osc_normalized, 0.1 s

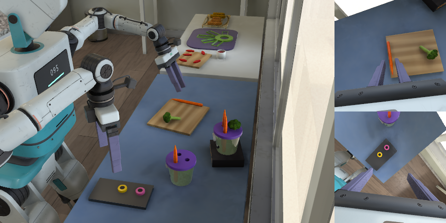R 407 -209 219, 1 -1 -100, 63 -78 1, 116. L 455 458 88, 41 -9 -91, -20 -98 1, 32. Base. Camera 779 -937 841, -23 82 -52, 97 25 -3

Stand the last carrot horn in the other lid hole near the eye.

[0.000, 0.000, 0.000, 0.000, 0.000, 0.000, -0.82, 0.001, 0.005, -0.041, 0.000, 0.000, 0.000, 0.50, 0.000, 0.000, 0.000]
